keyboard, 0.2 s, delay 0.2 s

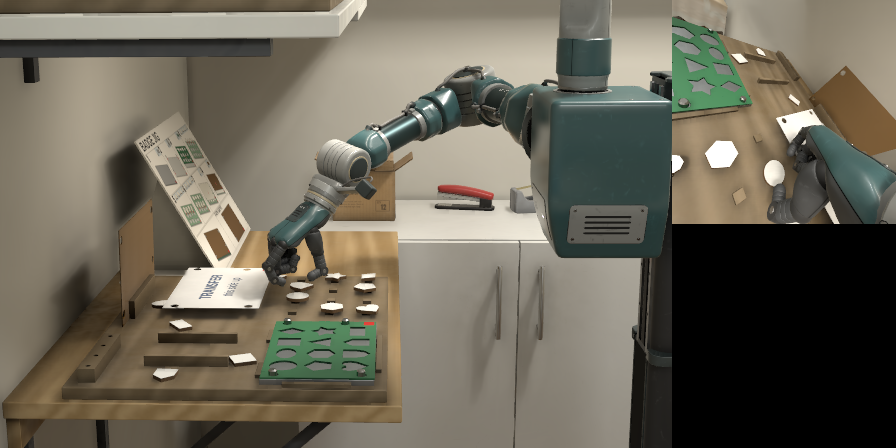R -71 524 1808, 0 100 0, -86 0 -51, 26, tips 16 18 107, 16 75 107, 7 44 74, -10 40 66, -21 39 59. Base. Camera 571, 0 23 97, 100 1 0

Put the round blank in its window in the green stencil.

> d1 f7 s1 e1
